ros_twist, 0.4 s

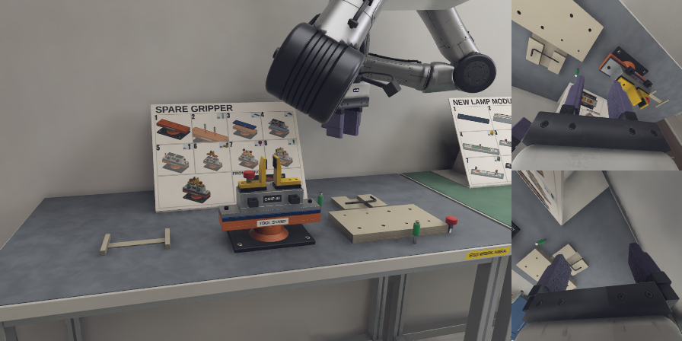R 188 -233 209, 22 0 -97, 0 -100 0, 94. L 156 89 243, 1 0 -100, 67 75 1, 40. Base. Camera 179 923 392, 19 -94 -28, -98 -20 0

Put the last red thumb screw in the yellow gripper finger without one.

right_twist: {linear: {x: 0.000, y: 0.000, z: 0.000}, angular: {x: 0.00, y: 0.00, z: 0.00}}
right_gripper: {position: 0.094}
left_twist: {linear: {x: -0.235, y: -0.074, z: -0.109}, angular: {x: 0.00, y: 0.00, z: -0.39}}
left_gripper: {position: 0.040}
cmd_vel: {linear: {x: 0.000, y: 0.000}, angular: {z: 0.000}}
